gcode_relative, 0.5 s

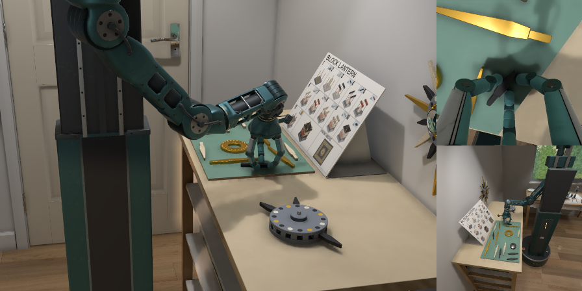R -181 458 23, 0 0 -100, 100 -10 0, 28, tips 0 -22 152, 19 11 152, -19 11 152. Base. Camera 1344 -32 742, -90 21 -39, 22 98 2

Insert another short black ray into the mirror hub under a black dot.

G91 G1 X-0.9 Y0.2 Z0.3 A-0.3 B-0.1 C0.0 S19.4
M100 (thumb) 0.0 4.3 -0.1
M100 (index) -5.7 -3.2 0.1
M100 (middle) 1.0 -1.5 -0.2
